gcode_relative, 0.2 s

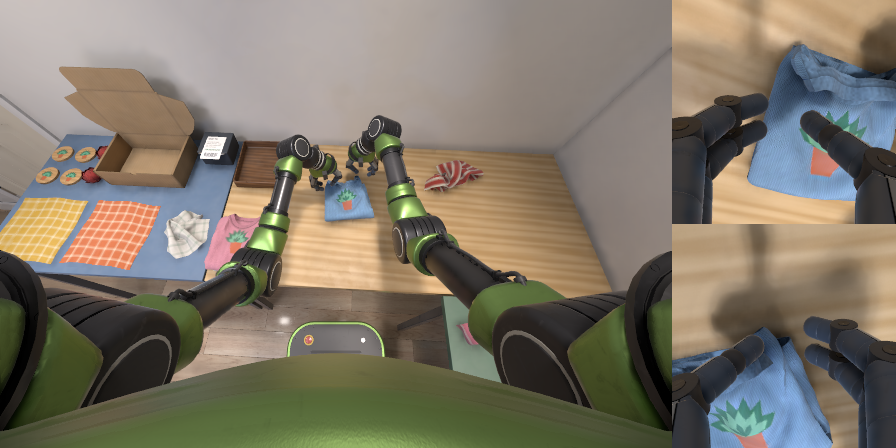R 708 -101 69, 14 -14 -98, -11 -99 13, 30, tips 0 -24 146, 12 23 147, -12 23 147. L 640 34 76, 12 -7 -99, 21 -97 9, 24, tips 0 21 146, 12 -20 146, -12 -20 147. Base. Head 0 63. Camera 99 0 828, 45 0 -89, 0 -100 0

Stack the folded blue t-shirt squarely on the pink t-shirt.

T1 G91 G1 X-0.4 Y0.5 Z-2.5 A-1.2 B0.5 C2.2 S29.5
T2 G91 G1 X-4.9 Y-1.2 Z-2.8 A0.0 B0.0 C-1.1 S24.2
